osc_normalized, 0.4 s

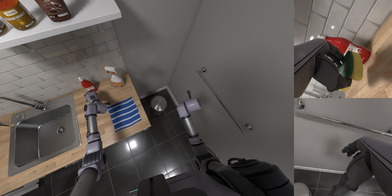R 363 -414 1058, 30 5 -95, -15 -98 -10, 96, tips 15 -12 123, 26 105 124, 5 106 125, -16 106 122, -40 102 103. L 635 352 1014, 32 52 -79, -90 -10 -43, 34, tips 15 -24 124, 23 -72 125, 5 -74 125, -13 -69 122, -33 -69 109. Base. Camera 214 -15 1795, 35 -10 -93, -27 -96 0

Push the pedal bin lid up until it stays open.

[0.080, 0.170, -0.236, 0.226, -0.231, -0.162, -1.00, 0.000, 0.000, 0.000, 0.000, 0.000, 0.000, 0.000, 0.000, 0.000, 0.000, 0.000, 0.000, 0.000, 0.000, 0.000, -0.241, -0.244, 0.258, 0.081, -0.361, -0.273, 0.59, -0.007, 0.037, 0.007, 0.005, -0.004, 0.001, 0.000, 0.007, 0.005, 0.002, 0.016, 0.000, 0.003, 0.013, 0.000, 0.000, 0.000, 0.000]
